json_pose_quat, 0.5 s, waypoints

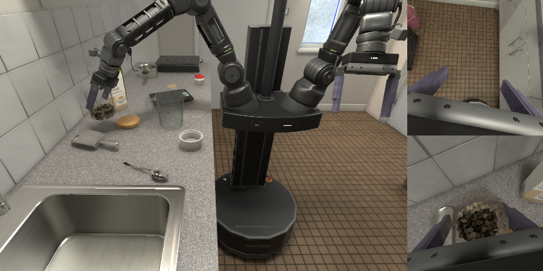R 214 -748 132, -9 -50 -86, -98 18 0, 99. L 517 100 244, 41 -7 -91, -17 -99 0, 110. Camera 1066 -310 506, -85 -1 -53, -1 100 0
{"right": {"position": [0.214, -0.748, 0.132], "rotation": [0.201, 0.618, -0.741, 0.168], "gripper": 0.099}, "left": {"position": [0.517, 0.100, 0.244], "rotation": [0.019, 0.973, -0.083, 0.215], "gripper": 0.110}}

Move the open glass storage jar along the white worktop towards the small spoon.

{"right": {"position": [0.306, -0.588, 0.127], "rotation": [0.202, 0.603, -0.755, 0.161], "gripper": 0.085}, "left": {"position": [0.518, 0.100, 0.244]}}
